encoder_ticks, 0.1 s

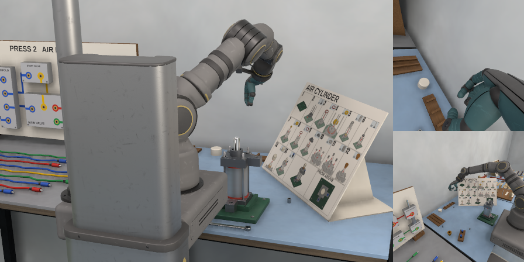R joints 38 53 47 68 -9 43 -30, 634 -21 995, -8 17 -98, 91 41 0, 12, tips 14 22 91, 15 57 92, 5 36 63. Torso joints 582. Base. Camera -1058 -487 1414, 90 34 -27, 35 -94 -2
2485,2656,2579,2818,1942,2541,1707,12,14,22,91,15,57,92,5,36,63,582,0,0,2048

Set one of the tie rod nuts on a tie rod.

2480,2717,2555,2853,1929,2450,1682,12,15,22,91,15,56,92,5,36,62,582,0,0,2048
